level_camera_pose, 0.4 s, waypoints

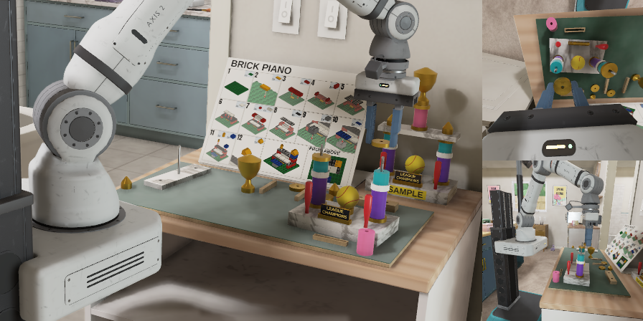R 285 377 1471, 0 100 1, -92 0 40, 34. Base. Camera 568, 1 28 96, 100 -5 0
R571594618500600501408500540034 B500500500

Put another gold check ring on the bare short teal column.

R573591613500600501408500540031
